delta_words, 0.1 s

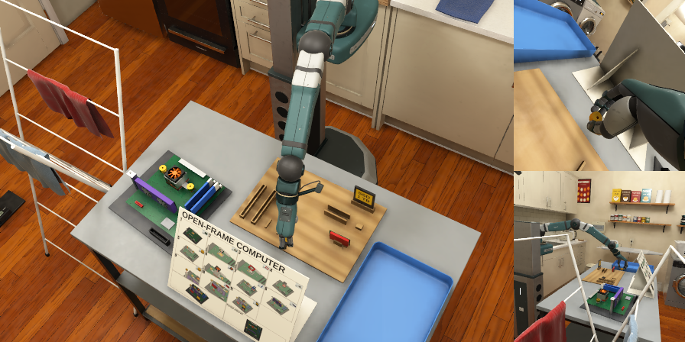R -36 1449 751, 0 100 0, -27 0 -96, 17, tips 15 30 124, 24 60 125, 6 64 125. Base. Camera 1547, -8 82 57, 100 9 0

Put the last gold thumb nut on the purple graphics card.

R left 37 up 25 away 5 cw 3 close 15t501510498i499495498m500495498 B500500500
